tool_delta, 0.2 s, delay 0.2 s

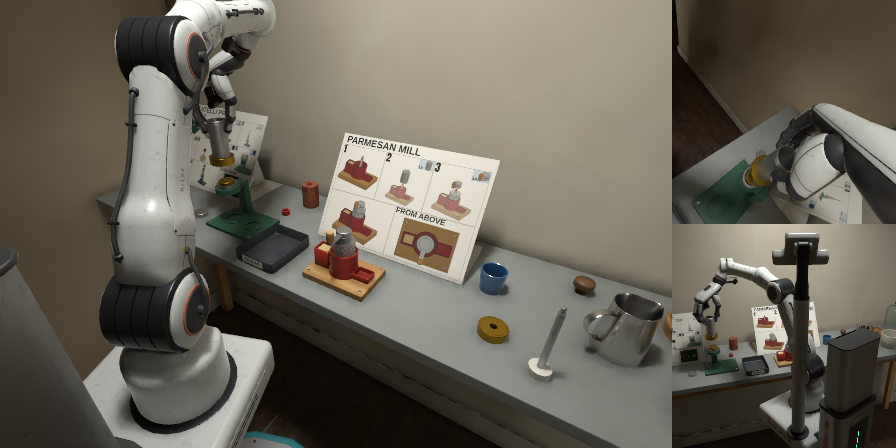R -325 266 977, 0 100 -1, -97 0 24, 39, tips 20 36 176, 33 96 177, 8 97 178, -15 61 79, -31 59 72. Base. Camera 1388, -1 51 86, 100 1 0

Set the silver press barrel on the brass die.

R500499546500499500485t501525493i499489497m500486495r500500500l501500500
